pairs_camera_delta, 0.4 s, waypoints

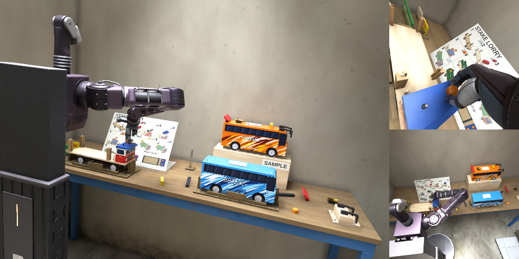R -354 61 1528, -10 98 19, -32 -21 92, 18, tips 12 24 104, 20 54 105, 5 57 105, -8 35 47, -18 35 42. Base. Camera 1358, 11 -97 -20

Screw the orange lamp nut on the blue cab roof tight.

position x=-1 y=+0 z=+2 rotation rx=-4.9 ry=+43.6 rz=+8.9 grip=-15 thumb thumb_x=+2 thumb_y=+10 thumb_z=-3 index index_x=-1 index_y=-5 index_z=-1 middle middle_x=+0 middle_y=-7 middle_z=-2 ring ring_x=+0 ring_y=-1 ring_z=+1 little little_x=+0 little_y=+0 little_z=+0 | base forward=+0 left=+0 turn_left=+0.0
